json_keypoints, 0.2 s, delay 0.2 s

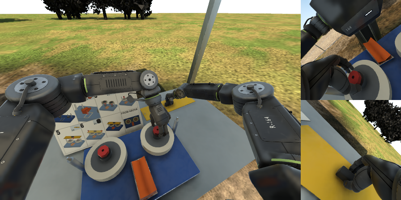R 667 -225 24, 0 0 -100, 95 32 0, 18, tips 12 23 104, 17 53 105, 4 54 105, -10 53 103, -24 53 92. L 364 -73 176, -1 0 -100, 91 42 -1, 42, tips 14 -11 105, 20 -66 106, 4 -66 106, -8 -36 48, -18 -34 43. Base. Camera 138 -13 543, 74 -10 -66, -13 -99 0
{"right": {"points": [667.0, -225.1, 143.6, 649.2, -231.0, 23.6, 684.9, -218.7, 23.6], "thumb": [12.4, 22.8, 104.0], "index": [17.3, 52.8, 104.9], "middle": [3.6, 53.5, 104.8], "ring": [-10.5, 53.1, 102.6], "little": [-23.5, 52.6, 91.7]}, "left": {"points": [364.6, -72.3, 295.8, 391.7, -59.9, 175.5, 335.3, -85.6, 176.1], "thumb": [14.4, -11.5, 104.9], "index": [19.6, -66.5, 105.6], "middle": [4.1, -65.5, 105.6], "ring": [-8.2, -36.0, 47.6], "little": [-18.4, -34.4, 43.0]}, "base": [0.0, 0.0, 0.000]}

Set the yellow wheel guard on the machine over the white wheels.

{"right": {"points": [666.6, -225.1, 142.4, 656.7, -228.3, 22.4, 676.6, -221.5, 22.5], "thumb": [17.4, 59.2, 85.4], "index": [16.6, 33.2, 96.8], "middle": [3.4, 43.1, 100.6], "ring": [-10.4, 48.1, 100.9], "little": [-22.9, 50.1, 91.2]}, "left": {"points": [353.4, -33.1, 376.3, 379.8, -12.5, 256.1, 326.6, -54.8, 256.4], "thumb": [12.8, -9.3, 104.9], "index": [19.6, -69.4, 105.6], "middle": [5.2, -70.1, 105.5], "ring": [-8.2, -32.5, 53.1], "little": [-17.4, -32.9, 48.8]}}
